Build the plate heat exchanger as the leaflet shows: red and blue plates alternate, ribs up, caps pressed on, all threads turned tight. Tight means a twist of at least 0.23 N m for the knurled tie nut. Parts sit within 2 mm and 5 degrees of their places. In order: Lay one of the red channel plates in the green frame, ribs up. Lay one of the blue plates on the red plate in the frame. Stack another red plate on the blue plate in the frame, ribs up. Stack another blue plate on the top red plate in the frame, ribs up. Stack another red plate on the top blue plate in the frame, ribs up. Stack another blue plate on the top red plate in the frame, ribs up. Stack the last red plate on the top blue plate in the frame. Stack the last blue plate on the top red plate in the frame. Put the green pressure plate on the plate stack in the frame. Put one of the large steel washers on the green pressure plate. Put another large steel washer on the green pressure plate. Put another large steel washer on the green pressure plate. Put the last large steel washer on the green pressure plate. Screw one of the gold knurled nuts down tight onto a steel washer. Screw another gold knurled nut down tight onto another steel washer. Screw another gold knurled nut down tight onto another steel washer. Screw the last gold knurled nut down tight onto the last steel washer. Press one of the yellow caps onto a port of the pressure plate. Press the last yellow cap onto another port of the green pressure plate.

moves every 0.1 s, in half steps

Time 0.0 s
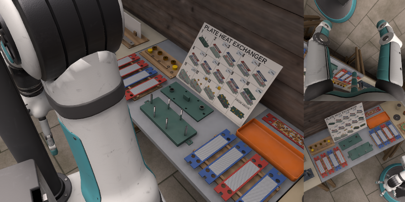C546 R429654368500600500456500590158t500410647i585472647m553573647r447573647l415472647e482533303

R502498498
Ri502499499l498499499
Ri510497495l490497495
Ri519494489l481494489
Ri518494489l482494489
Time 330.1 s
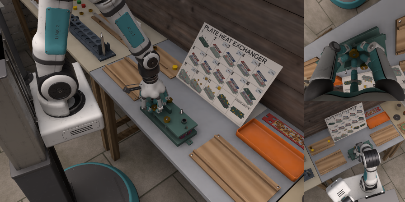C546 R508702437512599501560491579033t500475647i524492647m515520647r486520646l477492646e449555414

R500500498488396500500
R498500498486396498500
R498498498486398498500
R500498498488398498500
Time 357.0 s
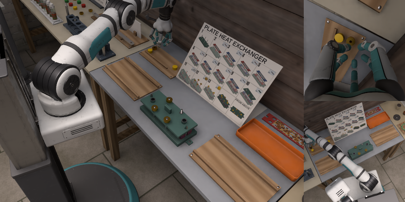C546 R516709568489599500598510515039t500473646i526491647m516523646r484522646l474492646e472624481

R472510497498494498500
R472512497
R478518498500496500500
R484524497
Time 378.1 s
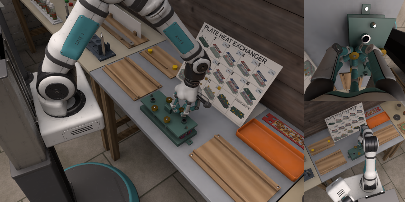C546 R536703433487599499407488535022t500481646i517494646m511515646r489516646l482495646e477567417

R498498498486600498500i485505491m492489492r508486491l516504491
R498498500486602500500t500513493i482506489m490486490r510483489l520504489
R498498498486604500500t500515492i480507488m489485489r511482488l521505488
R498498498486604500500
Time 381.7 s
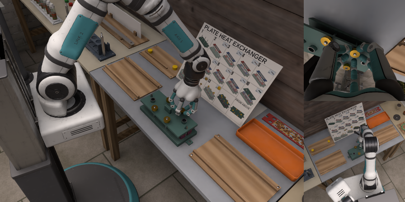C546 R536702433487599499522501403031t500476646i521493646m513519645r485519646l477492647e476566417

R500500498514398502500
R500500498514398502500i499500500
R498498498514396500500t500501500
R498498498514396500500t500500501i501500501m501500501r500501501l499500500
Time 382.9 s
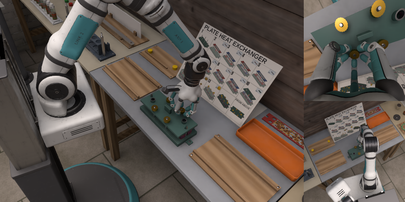C546 R536702433487599499551508586034t500475647i524492646m514520646r485520646l476492647e476566417

R498498498514396502500
R500498498514396502500
R498498498514398500500
R498498500514398500500
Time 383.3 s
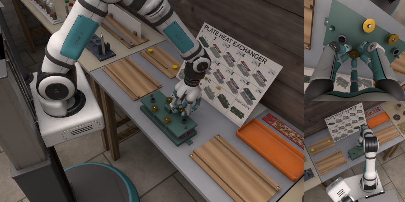C546 R536702433487599499475498597034t500475647i524493646m514520646r485520646l476492647e476566417

R498498500514398500500
R500498498514396500500
R498498498514396500500
R498498498514398500500
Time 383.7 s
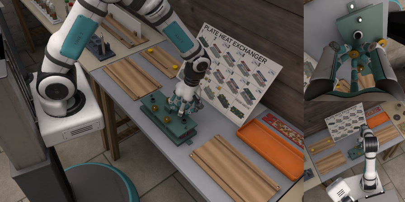C546 R536702433487599499414489549034t500475647i524493646m514520646r485520646l476492647e476566417

R498500498512404500500t500503500i499500501m500499501r501499501l503501500
R498504498508428501500t500505500i496501501m498497501r503497501l505502500
R498508500506456501500t500505500i495501500m498496500l505502500
R500506500504480501500t500505500i494502500m497495500r504495500l506502500
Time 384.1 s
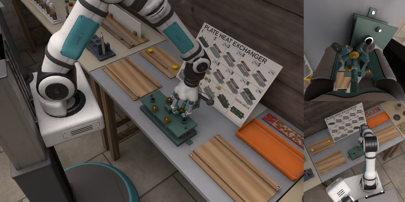C546 R536703433487599499401487504028t500478647i520493647m513518647r487518647l480493647e476567417

Rt500500499i494502499m496495499r504495499l505502499
R496498497500500500500t500502499i498501499m499499499r502498499l503501499
Rt500508496i491503494m495493495r506492494l510503494
R498500498498510500500t500514493i484505490m491488491r510486490l518506489
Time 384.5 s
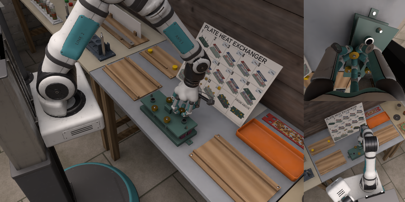C546 R536703433487599499401487504023t500479647i518494646m511515646r489516647l482494647e477567417

R498500498494548499500t500517491i480507487m489484489r512483487l522507486
R498498498490584498500
R496496497486600500500t500515492r510482488
R496496497486602500500m489486490r509482489l521504488
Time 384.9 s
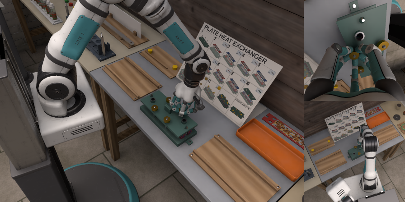C546 R536704433487599499422490562021t500481646i517493646m511514645r491516646l482495646e477567417

R498498498486602500500r508482489
R496496497486602500500
R496496497486602500500
R497498495486602500500
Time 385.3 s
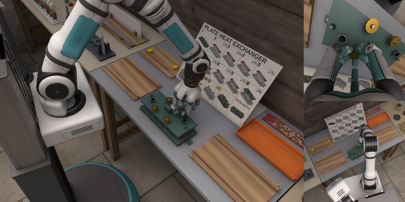C546 R536704433487599499489499599021t500481646i517493646m511514645r491516645l482495646e477567417

R497496495486604500500i482509488r507482490l521504488
R497496495486604500500
R497498495486602502500
R497498495486602502500r506482490l521503488
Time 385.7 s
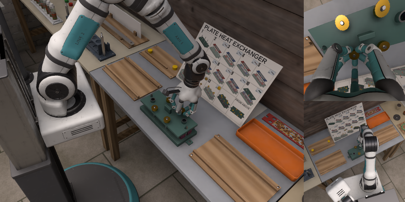C546 R536704433487599499562508578021t500480646i517493646m511514645r491515645l482495646e477567417

R497496495486602502500
R495496495486602502500
R495498495488590502500m490488492r505482491l522503487
R495496495490562500500
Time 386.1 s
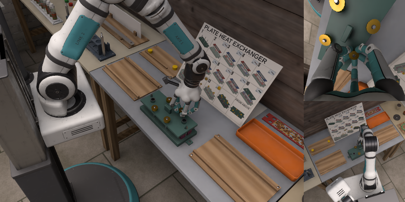C546 R537704433488599499598512518021t500480647i517494646m510514645r490514645l482493646e477567417

R495496495494542501500
R495498495495534503500
R495498495495532503500
R495496495495532503500t500517490i481507488m493487492l521506486
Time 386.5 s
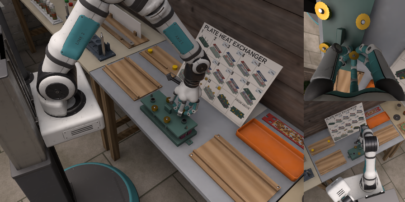C546 R537704433488599499599512491021t500480647i517495646m509515644r488514645l483492646e477567417

R495496495494540501500
R494498497490566500500i481505489m494486493r508484491l521508487
R494498497488590502500
R495498495488600502500
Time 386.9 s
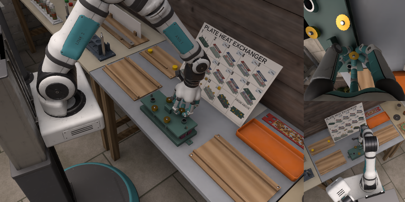C546 R537704433488599499579509440021t500480647i517495646m509515644r489514646l482493647e477567417

R495498495488602502500m495486493l522507486
R494498497486602502500
R494498497486602502500
R494498497488602500500
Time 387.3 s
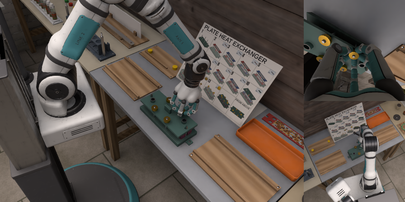C546 R537704433488599499514501401021t500480646i517494645m510514645r489515646l482493647e477567417

R494498497488602500500
R494498497486602502500
R494498499486604502500i482506489r507482489l523506485
R494498499486604500500
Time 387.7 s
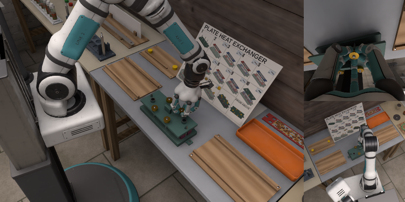C546 R536704433488599499440491421021t500481646i517494645m511514645r489515647l482494647e477567417

R494498497488602500500
R496496497492572501500t500508496i491503495m497493496r504490495l512503493
R496490499498520502500t500500501i500501500m499500500r499500500l501500500
R496488499504468503500t500499500i501500500m500501500l499500500
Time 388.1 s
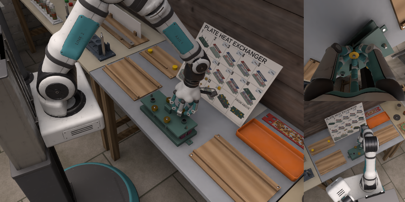C546 R536703433487599499416489447024t500479647i518493646m511515646r489516647l481493647e476567417

R496490497508426501500r499501500l499500500
R498494498512402502500t500501498i500500499m501500499
R498498500514396502500t500500499m501500499r499502500l499500499
R498500500514396502500t500498499i501498499m503503500r498503500l497499499
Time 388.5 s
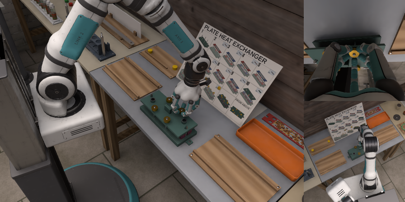C546 R536702433487599499472495404026t500478646i521494646m512516645r488517647l480493647e476566417

R498498500514396502500t500497500m502503500
R498498500514398502500i500497499m501502500
R498498498514398500500t500499500
R500498498514396500500t500501500
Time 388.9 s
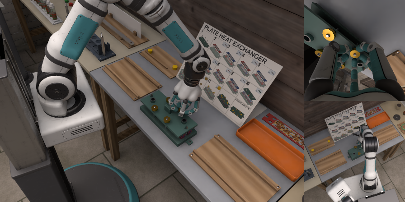C546 R536702433487599498548505412031t500475646i522492645m513518645r486519647l478492646e476566417

R498500498514396502500i500501500m500499500l499501501
R498500498514398502500i500501500
R500498498514398502500i501501501m501500501r499501500l499500500
R500498500514396500500t500499500
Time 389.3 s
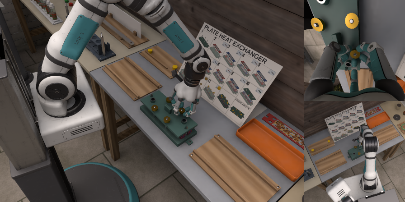C546 R536702433487599498595512473031t500476646i522492646m514518646r486519647l477492647e476566417

R498498500514396500500
R498498498514398502500m500501500
R498498498514398502500i501500500
R498500498514398502500m500501500
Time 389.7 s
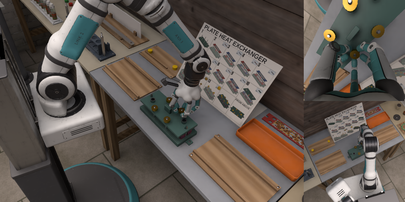C546 R536702433487599499586512550033t500475646i523492646m514519646r486520647l476492646e476566417

R498498498514398500500
R500498500514396500500
R498498500514396502500
R498498498514398502500
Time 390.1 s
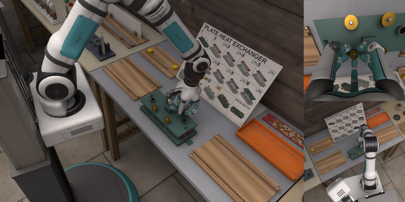C546 R536702433486599499525505597033t500475646i523494646m514519646r486520647l476492646e476566417

R500498498514398500500
R498500498514396500500
R498498500514396500500
R498498500514398500500
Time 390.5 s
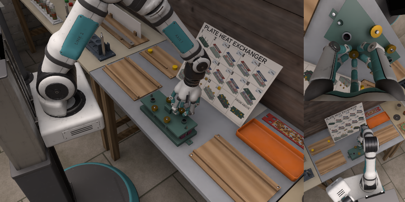C546 R536702433487599499449494586033t500475646i523493646m514519646r486520647l476492646e476566417

R498498498514398500500
R498498498514398502500
R498498498514396502500
R498502498512412500500t500503500i498501500m499498500r502496499l503501500
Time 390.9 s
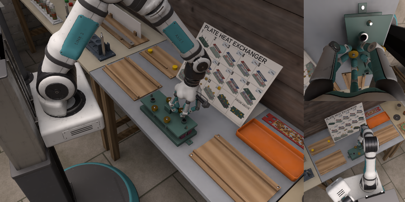C546 R536702433486599499404487525033t500475646i523493646m514519646r486520647l476492646e476566417

R498506498508440499500t500504500i496501500m498497500r503495499l504502500
R498506500504466501500l505502500
R500504500502486500500i496501500m498497500r503497500l505502500
Rt500499500i496501500m498497500r501499500l505501500
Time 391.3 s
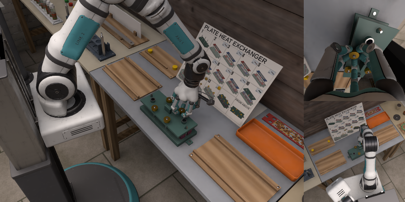C546 R536704433487599499401487502025t500478647i520494646m512516646r488516647l480494647e477567417

Ri496501500m498497500r500501500l500500499
Rt500503499i497501499m499498499r502496498l505501498
R498500498496524499500t500509496i489504494m494492494r507490494l513504493
R498498498492566499500t500512495i486505491m492489492r510487492l517505491
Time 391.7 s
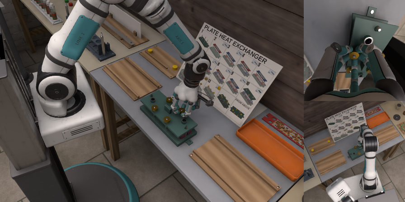C546 R536704433487599499402487517022t500480646i518494646m510514645r489516646l481495647e477567417

R498498498488594498500t500510495r509487492
R498498498486602500500t500510495i486505492m492489493r508486492l517504491
R498496498486602500500t500511494i483506490m490487491r509483490l520505489
R498498498486602498500t500513493i482508488m488486489r510482488l522505487
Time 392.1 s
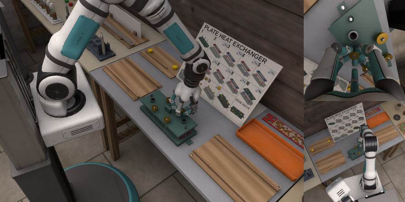C546 R536704433487599499442493581021t500480646i518493646m511514645r491516646l482495646e477567417

R499498496486602498500
R499496496486602500500r509482489l521504488
R497496495486602500500
R497496495486602500500
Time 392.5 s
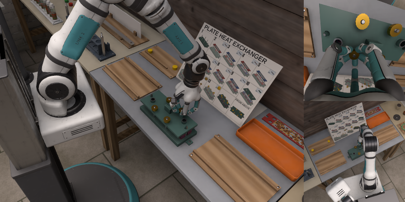C546 R536704433488599499516503599021t500480646i517493646m510514645r491515645l482495646e477567417

R497496495486604502500
R497498495486604502500
R497498495486602500500i482509488r508482490
R495496495486602500500i482510488m489487491r507482490
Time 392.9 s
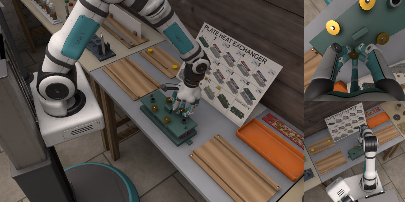C546 R537704433488599499581510558020t500480646i518493646m510513644r491515645l482495646e477567417

R495496495486602502500
R495498495486602502500
R495498495486602502500t500514492m490487491l522504487
R495498495486604502500
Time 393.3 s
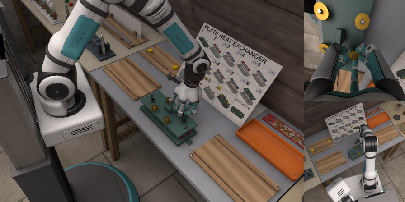C546 R537704433488599499598512483020t500480646i517494646m510513644r490515645l482494647e477567417

R493498495486604502500
R492498497488602500500
R492498497488602500500m491488492l522505486
R494498497486604502500
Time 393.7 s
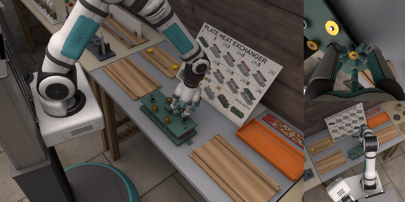C546 R537704433488599499557506418020t500480646i517493646m510513644r491515645l482495647e477567417

R494498497486604502500
R494498499488602502500
R494498499488602502500i484511489r506481488l524503485
R494498499486604500500i484512489m489490492r505480488l524501485
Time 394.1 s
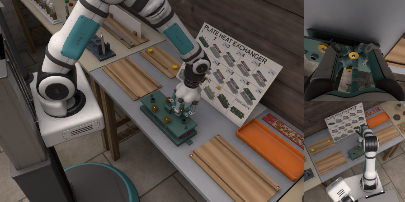C546 R537704433487599499483497402020t500481646i516491645m511512644r492516646l481496647e477567417

R494498499486604500500i485514489r505479488
R496498499488596500500
R496498499492570501500
R496498499494546501500i485516490m486492493r504478488l524498486
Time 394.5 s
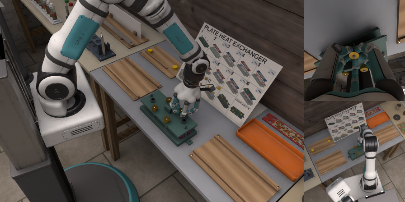C546 R536704433488599499430491429020t500481645i517491645m513511644r492516646l482498646e477567417

R496498499496538501500
R498498498496536501500t501513493i485517490r503477488l525495486
R498498500496536501500t501513493i484517489m485492492
R498498500502494500500t501514492i484509490m484494492r501478488
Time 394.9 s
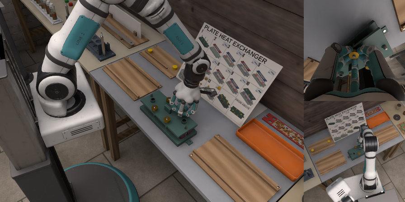C546 R536704433487599499416488446020t500480646i518500645m512512645r488513646l482496646e477567417

R498498498502478498500i484506490r505479488
Rt501514492i484503490r509483488
Rt501514492i484502491r511485488
hold
R500496500502500500500t501510495i488501494m491494495r508489493l518501490
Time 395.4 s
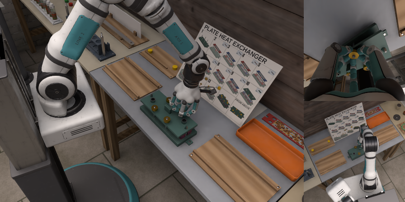C546 R536704433488599499422489439020t500480645i518500645m511513645r487512646l482495646e477567417

R500490500502490502500t500503499i496500499m497499499r502497499l506500498
R502484500502482502500t500499500i501500500m500501500r499500500l499500500
R502484500502486500500
R500488500504486499500t500499499m500500499r500500499l500500499
